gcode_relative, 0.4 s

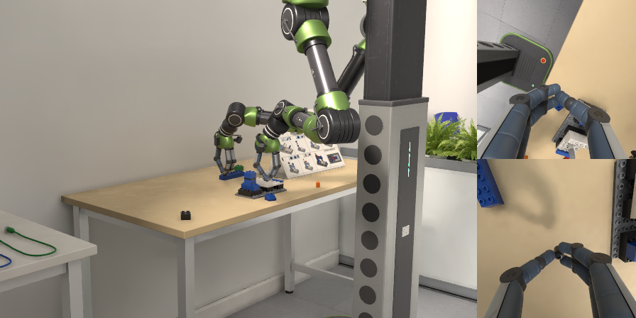R 559 94 852, 0 0 -100, -100 8 0, 5, tips 0 -11 145, 12 11 146, -12 12 146. L 253 193 882, 0 0 -100, 94 35 0, 0, tips 0 6 144, 12 -3 146, -12 -3 146. Base. Camera -1076 1775 1310, 67 -72 -17, -73 -68 0

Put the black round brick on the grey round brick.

T1 G91 G1 X-98.4 Y-37.4 Z38.1 A0.0 B1.4 C2.7 S0.0
